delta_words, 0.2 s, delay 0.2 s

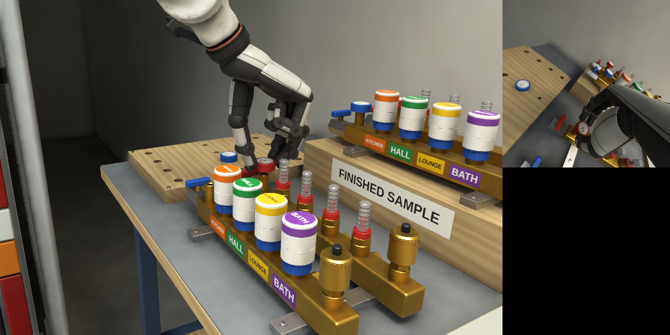R 27 237 703, 0 100 0, 87 0 50, 30, tips 22 40 177, 34 92 178, 9 91 178, -14 60 79, -31 59 72. Base. Camera 1202, 1 34 94, 100 -2 0

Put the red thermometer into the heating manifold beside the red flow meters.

R down 11 away 1 tipaway 0 close 15t501516496i499492498m500493497r500500500l501500500 B500500500
